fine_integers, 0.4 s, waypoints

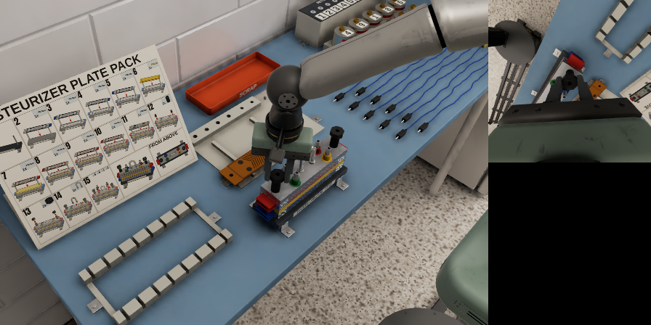R 476 319 1014, -1 0 -100, 78 63 -1, 29. Base. Camera 95 825 1724, 47 -50 -73, -70 -71 4
47566,31857,101373,-13535,-28281,41,2874,0,0,0

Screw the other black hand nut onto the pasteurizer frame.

47559,31874,101389,-24712,-19296,0,0,1,-49,0
